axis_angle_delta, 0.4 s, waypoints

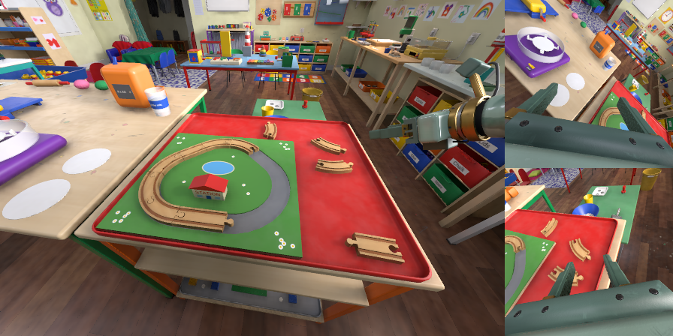R 703 -261 857, 70 39 -60, 49 -87 0, 53. L 398 466 1025, 82 27 -50, 46 -83 32, 110. Base. Head 7 43. Camera 308 11 1069, 73 9 -68, 13 -99 0

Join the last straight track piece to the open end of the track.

right position: -10.3 2.2 -0.4; rotation: -0.01 0.03 1.00 25.3
base: 0.0 0.0 0.0
